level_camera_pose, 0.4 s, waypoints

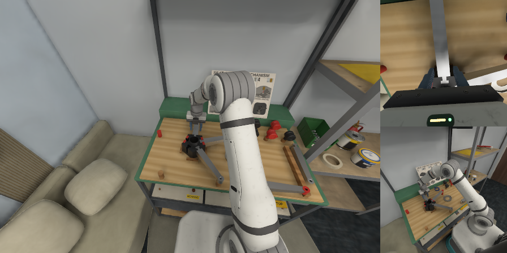R 36 622 617, 0 100 1, 99 0 -14, 48. Base. Camera 737, 0 70 71, 100 0 0
R509655404500600501599500486048 B500500500

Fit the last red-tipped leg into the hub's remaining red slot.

R522643391501600500593500463048
